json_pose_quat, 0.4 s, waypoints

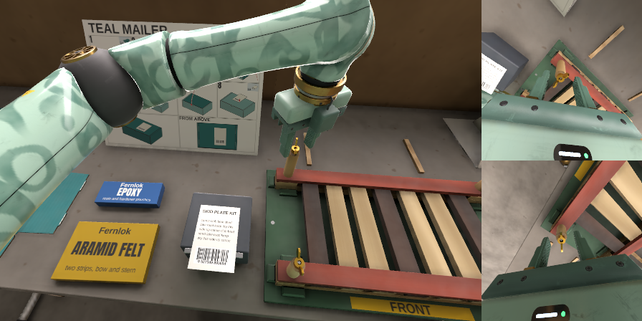R 266 -483 936, 1 0 -100, 65 76 1, 46. L 469 -77 969, 1 2 -100, 49 -87 -1, 46. Base. Head 5 52. Camera 172 6 1291, 61 5 -79, 9 -100 0
{"right": {"position": [0.266, -0.483, 0.936], "rotation": [0.003, 0.344, 0.939, 0.002], "gripper": 0.046}, "left": {"position": [0.469, -0.077, 0.969], "rotation": [0.006, -0.967, -0.254, -0.007], "gripper": 0.046}, "base": [0.000, 0.000, 0.000], "head": [0.087, 0.908]}

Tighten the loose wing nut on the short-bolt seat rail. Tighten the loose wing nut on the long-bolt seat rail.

{"right": {"position": [0.267, -0.483, 0.937], "rotation": [0.004, -0.139, 0.990, -0.002]}, "left": {"position": [0.470, -0.077, 0.969], "rotation": [0.005, -0.732, -0.681, -0.009]}}
